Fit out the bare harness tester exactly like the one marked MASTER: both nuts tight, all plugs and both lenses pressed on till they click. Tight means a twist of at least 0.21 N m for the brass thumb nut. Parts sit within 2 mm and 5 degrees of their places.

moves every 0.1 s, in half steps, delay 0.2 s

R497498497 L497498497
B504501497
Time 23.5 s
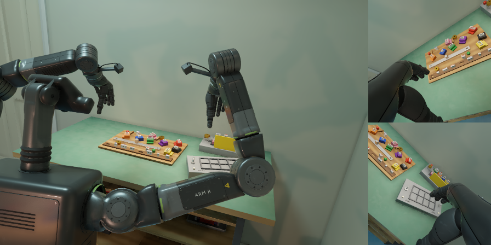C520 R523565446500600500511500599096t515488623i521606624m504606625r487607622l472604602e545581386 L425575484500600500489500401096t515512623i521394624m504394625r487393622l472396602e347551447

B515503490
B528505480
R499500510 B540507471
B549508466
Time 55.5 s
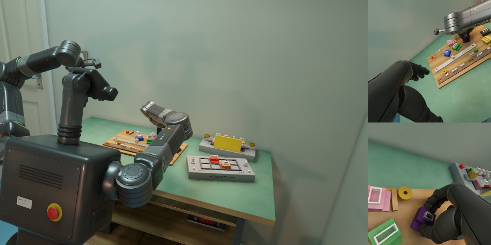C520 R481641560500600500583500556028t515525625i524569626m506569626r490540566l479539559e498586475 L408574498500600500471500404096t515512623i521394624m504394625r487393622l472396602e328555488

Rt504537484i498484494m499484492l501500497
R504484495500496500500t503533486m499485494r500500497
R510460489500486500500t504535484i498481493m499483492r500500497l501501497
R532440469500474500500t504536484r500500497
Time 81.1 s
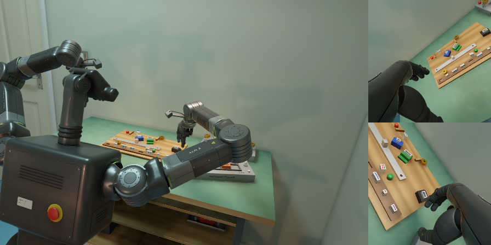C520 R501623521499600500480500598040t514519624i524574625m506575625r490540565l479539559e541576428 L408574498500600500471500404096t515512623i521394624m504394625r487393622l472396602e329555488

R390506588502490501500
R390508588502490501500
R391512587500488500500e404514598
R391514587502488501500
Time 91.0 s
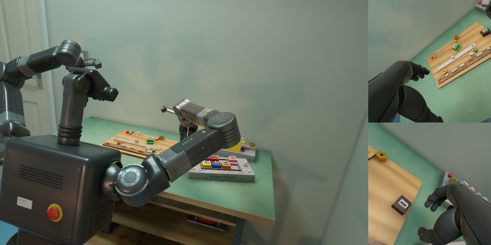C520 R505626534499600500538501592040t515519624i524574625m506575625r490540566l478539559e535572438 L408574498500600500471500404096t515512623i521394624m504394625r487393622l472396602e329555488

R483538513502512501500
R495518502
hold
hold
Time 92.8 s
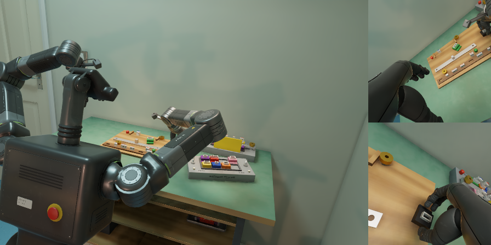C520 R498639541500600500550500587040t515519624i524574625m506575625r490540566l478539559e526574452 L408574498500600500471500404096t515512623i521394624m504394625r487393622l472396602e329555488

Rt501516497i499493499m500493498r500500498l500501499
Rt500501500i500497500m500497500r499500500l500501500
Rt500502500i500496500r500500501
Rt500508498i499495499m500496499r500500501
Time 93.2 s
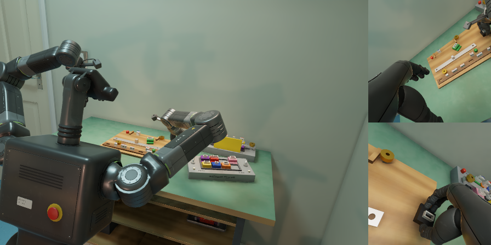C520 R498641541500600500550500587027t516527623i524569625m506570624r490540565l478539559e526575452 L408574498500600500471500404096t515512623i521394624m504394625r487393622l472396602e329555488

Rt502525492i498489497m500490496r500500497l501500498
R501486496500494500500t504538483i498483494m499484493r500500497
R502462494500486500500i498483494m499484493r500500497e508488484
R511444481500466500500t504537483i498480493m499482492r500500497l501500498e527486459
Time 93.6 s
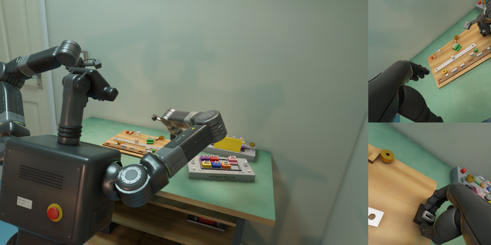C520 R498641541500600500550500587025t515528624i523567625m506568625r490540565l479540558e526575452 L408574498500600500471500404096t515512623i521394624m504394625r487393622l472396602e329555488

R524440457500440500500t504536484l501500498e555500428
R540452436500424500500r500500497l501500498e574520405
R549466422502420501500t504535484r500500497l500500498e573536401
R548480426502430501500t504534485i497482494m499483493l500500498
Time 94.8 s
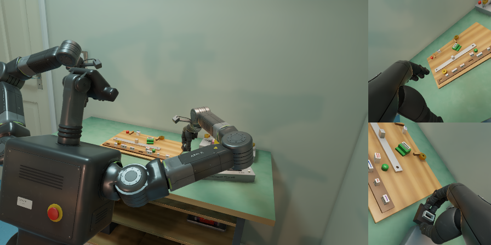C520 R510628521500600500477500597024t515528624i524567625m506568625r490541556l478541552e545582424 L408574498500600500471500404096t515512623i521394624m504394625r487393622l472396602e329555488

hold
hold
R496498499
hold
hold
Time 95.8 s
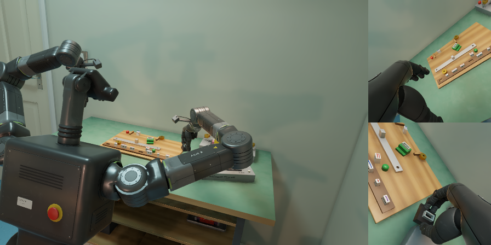C520 R510628521500600500477500597024t515528624i524567625m506568625r490543556l478542551e545582425 L408574498500600500471500404096t515512623i521394624m504394625r487393622l472396602e329555488

Re495478502 L498472495e509488510
Re493474502 L497468497502500501500e508482507
Re493470502 L499462497e507476505
Re491466501 L499458497e506472502
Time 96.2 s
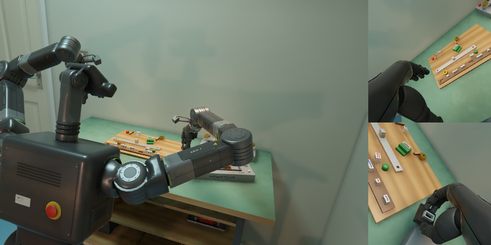C520 R510628521500600500477500597024t515528624i524567625m506568625r490543556l478542551e544579424 L408570497500600500471500404096t515512623i521394624m504394625r487393622l472396602e330553490

Re490468503 L498458499e506472502
Re490466503 L498454499e506470502
Re490464503 L498454499e506468500
Re490466505 L498454499e506468500
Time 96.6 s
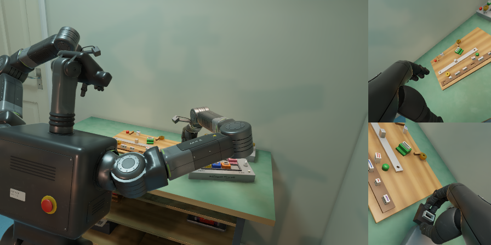C520 R510628521500600500477500597024t515528624i524567625m506568625r490543556l478542551e542572424 L408562497500600501471501404096t515512623i521394624m504394625r487393622l472396602e332548491

Re490466505 L498456499e504468499
Re488466504 L498456499e504468499
R499498497e490466505 L498460499e503470499
Re490472505 L498462499e504474499
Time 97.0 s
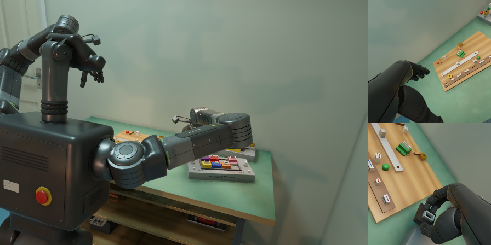C520 R510628521500600500477500597024t515528624i524567625m506568625r490543556l478542551e540565425 L408553497500600501471500404096t515512623i521394624m504394625r487393622l472396602e333541490

R498496499e492476504 L499468502e506480502
Re492482504 L499472502e509486505
R498494499 L500478500e508494507
L498484499498500499500
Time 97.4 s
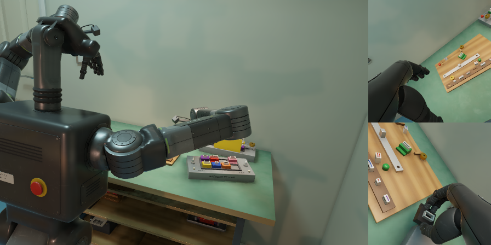C520 R510628521500600500477500597024t515528624i524567625m506568625r490543556l478542551e538559426 L408546497500600501471500404096t515512623i521394624m504394625r487393622l472396602e334536490

hold
hold
hold
hold
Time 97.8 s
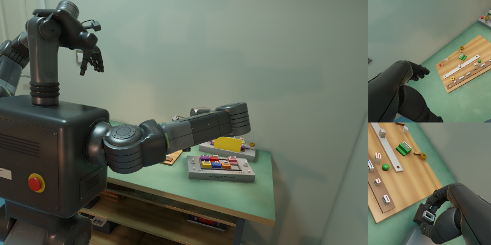C520 R510628521500600500477500597024t515528624i524567625m506568625r490543556l478542551e538558426 L408543498500600499471499404096t515512623i521394624m504394625r487393622l472396602e335535491

hold
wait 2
B499496506
B497490517
R501496496 B494482530
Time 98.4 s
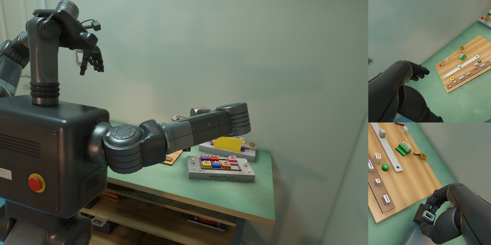C520 R510628521500600500477500597024t515528624i524567625m506568625r490543556l478542551e538558426 L408543498500600500471500404096t515512623i521394624m504394625r487393622l472396602e335535491

B492475542
B491468552
B490463561
B489458569
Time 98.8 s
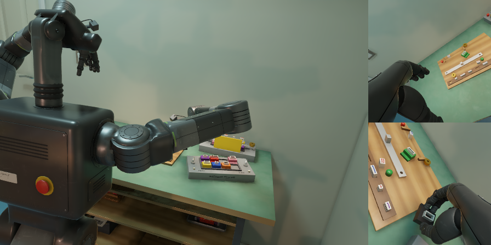C520 R505628525500600500469500595024t515528624i524567625m506568625r490543556l478542551e541557432 L405543494500600499479500402096t515512623i521394624m504394625r487393622l472396602e334535481

B489456573
B488453577
B488453577
B488453577
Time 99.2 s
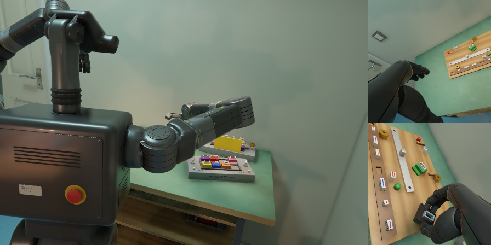C520 R494628532500600500450500587024t515528624i524567625m506568625r490543556l478542551e547558449 L402543482500600500499500400096t515512623i521394624m504394625r487393622l472396602e334535455

B488455573
B489458570
B490463562
B491468554
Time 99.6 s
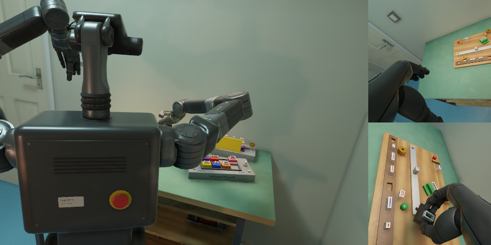C520 R479628538500600500432500573024t515528624i524567625m506568625r490543556l478542551e550558468 L402543468500600500521500402096t515512623i521394624m504394625r487393622l472396602e341535426

B492474543
B494481532
B497488519
hold
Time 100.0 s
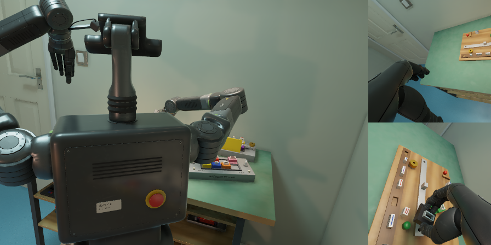C520 R468628540500600500421500561024t515528624i524567625m506568625r490543556l478542551e548558483 L403543458500600500537500407096t515512623i521394624m504394625r487393622l472396602e350535407

hold
hold
hold
hold
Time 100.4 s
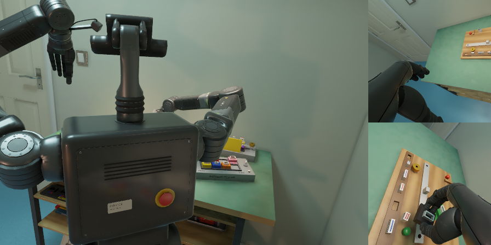C520 R465628540500600500419500559024t515528624i524567625m506568625r490543556l478542551e548557486 L403543456500600500540500408096t515512623i521394624m504394625r487393622l472396602e352535403

hold
hold
hold
hold
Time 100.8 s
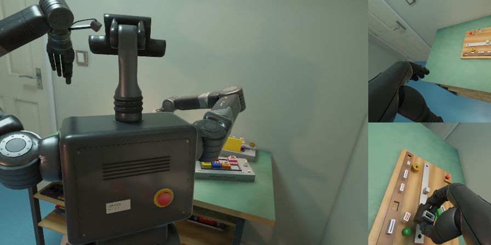C520 R465628540500600500419500559024t515528624i524567625m506568625r490543556l478542551e548558486 L403543456500600500540500408096t515512623i521394624m504394625r487393622l472396602e352535404

hold
hold
R518480491500474500500e526526492
R540464484500446500500
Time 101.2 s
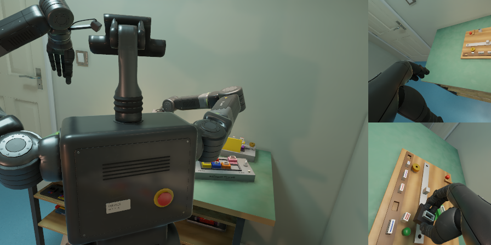C520 R465628540500600500419500559024t515528624i524567625m506568625r490543556l478542551e548558486 L403543456500600500540500408096t515512623i521394624m504394625r487393622l472396602e352535404

R576458476500426500500
R601464466500416500500
R620470460499414502500
R625476457499416502500
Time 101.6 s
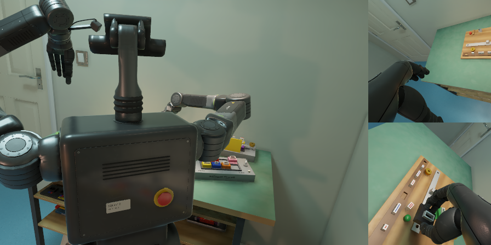C520 R475622537501600500403501526024t515528624i524567625m506568625r490543556l478542551e555563483 L403543456500600500540500408096t515512623i521394624m504394625r487393622l472396602e352535404

R630482457500420500500e542504472
R631486455498422499500
R633490454498424499500
R631494455498424499500
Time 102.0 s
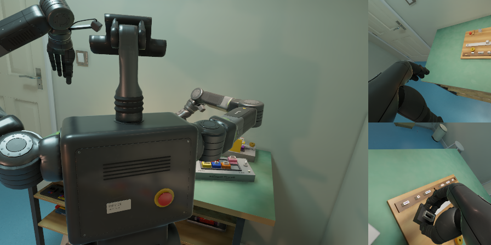C520 R500619529500600501404500471024t515528624i524567625m506568625r490543556l478542551e566567477 L403543456500600500540500408096t515512623i521394624m504394625r487393622l472396602e352535404

R632498456499424497500e524494479
R631500455499422497500
R631506455499418497500
R628514456499414497500
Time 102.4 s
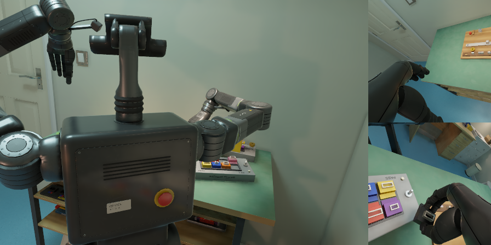C520 R526618520499600501431500428024t515528624i524567625m506568625r490543556l478542551e572567472 L403543456500600500540500408096t515512623i521394624m504394625r487393622l472396602e352535404

R613526462499410497500e519496483
R592536467499412497500e517486483
R557544478499436497500e506490494
R525548490499466497500e500502500
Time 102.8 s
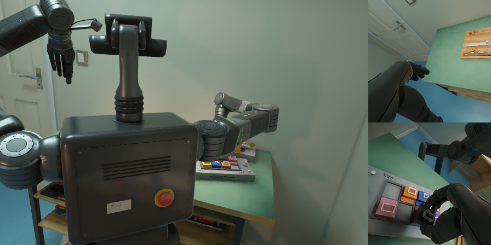C520 R549622512499600501483501402024t515528624i524567625m506568625r490543556l478542551e577567468 L403543456500600500540500408096t515512623i521394624m504394625r487393622l472396602e352535404

R505532498499488497500e493504508
R499512497
R499498497
R499498496500500500500
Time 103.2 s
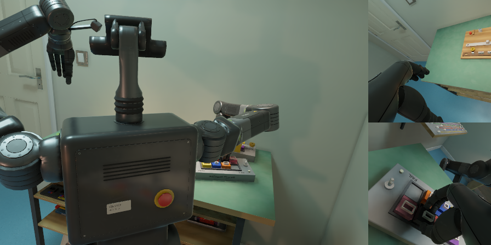C520 R555630511500600500505500400024t515528624i524567625m506568625r490543556l478542551e577567467 L403543456500600500540500408096t515512623i521394624m504394625r487393622l472396602e352535404

hold
R499500497
R498504499500502500500
R496508499
R496510499498502499500
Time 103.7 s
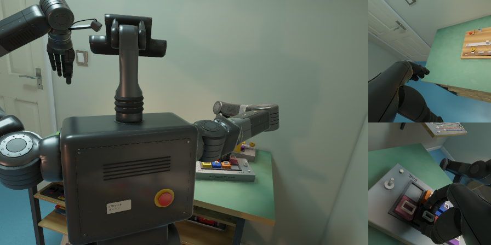C520 R555631510500600500505500400024t515528624i524567625m506568625r490543556l478542551e577566467 L403543456500600500540500408096t515512623i521394624m504394625r487393622l472396602e352535404

R499510497t502514496i499492498m500493497
R499508497t501500500i500499500m500499500
R499504497t500499500i500501500m500501500
Rt500499500i500502500m500502500
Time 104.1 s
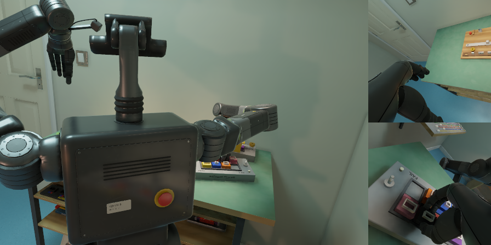C520 R554633511500600499504499400024t515528624i524567625m506568625r490543556l478542551e576567468 L403543456500600500540500408096t515512623i521394624m504394625r487393622l472396602e352535404

Rt500499500i500502500m500502500
Rt500498500i500503500m500503500
Rt500498500i500503500m500503500
R499494497500502500500t500497500
R498474499500508500500t500497500m500501500r500499502l500500503
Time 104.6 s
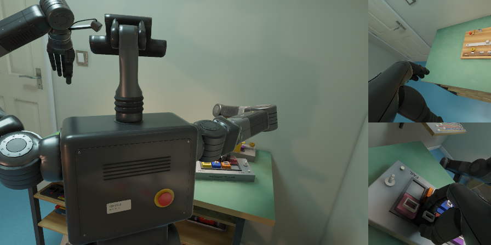C520 R554634511500600499504499400031t515525624i524571625m506571625r490543556l478542551e576567468 L403543456500600500540500408096t515512623i521394624m504394625r487393622l472396602e352535404

R493454502502522501500r500498506l500499503
R474450512503548499500r500498504l501498506
R451460525500576500500r500498507l501499504
R425470539500590500500e484490516
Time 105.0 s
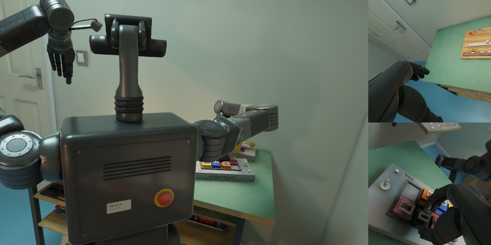C520 R553629511500600500494500400035t515522624i524572625m506573625r490541559l478541554e577567468 L403543456500600500540500408096t515512623i521394624m504394625r487393622l472396602e352535404

R409476548500594500500r500500505l500500502e481492517
R395482556500594500500r500500502e478490520
R388486558502594501500
R383492560502592501500l500500501
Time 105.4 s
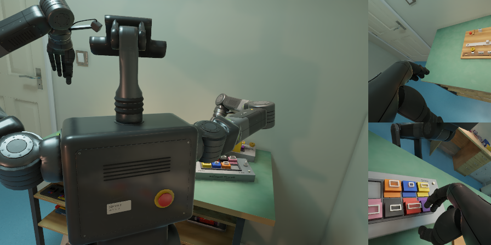C520 R539623520500600499438500421036t515522624i524572625m506573625r490540565l478540558e574565470 L403543456500600500540500408096t515512623i521394624m504394625r487393622l472396602e352535404

R381494562502592501500
R381498562502590501500
R380500564504590501500l501499501e474486520
R380502564504588501500e463480525
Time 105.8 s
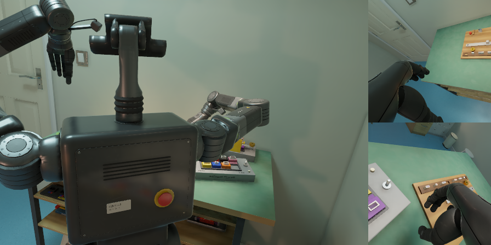C520 R516622532501600499404500473036t515522624i524572625m506573625r490540566l478540559e570564474 L403543456500600500540500408096t515512623i521394624m504394625r487393622l472396602e352535404

R380504564504588501500e451470529
R386508557504586501500
R391508555504584501500
R400512549502580501500
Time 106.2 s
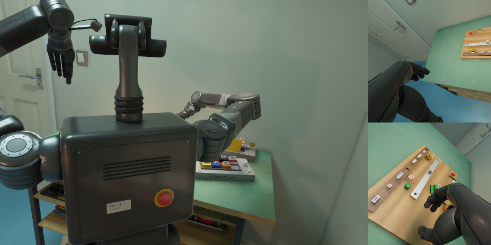C520 R493623546500600499405501533036t515522624i524572625m506573625r490540566l479539560e563561479 L403543456500600500540500408096t515512623i521394624m504394625r487393622l472396602e352535404

R409514546503574499500e385438531
R420514542503572499500e372442527
R432514537504570499500e379460519
R440520532504568499500e391496519
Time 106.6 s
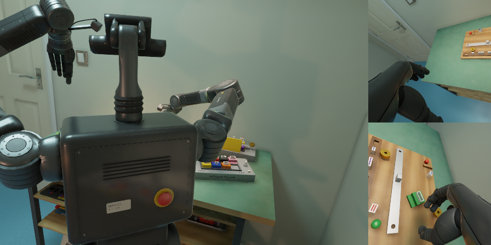C520 R474626556500600498436501577036t515522624i524572625m506573625r490540566l479539560e545551486 L403543456500600500540500408096t515512623i521394624m504394625r487393622l472396602e352535404

R450524527503564499500e413520518
R466534518503558499500e433540515
R482530509503544499500e455538512
R493518502503524499500e479524505
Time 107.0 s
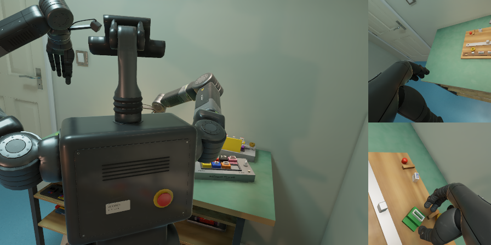C520 R463631562499600499476501597036t515522624i524572625m506573625r490540566l479539560e524549490 L403543456500600500540500408096t515512623i521394624m504394625r487393622l472396602e352535404

hold
hold
hold
R503512499e503518503
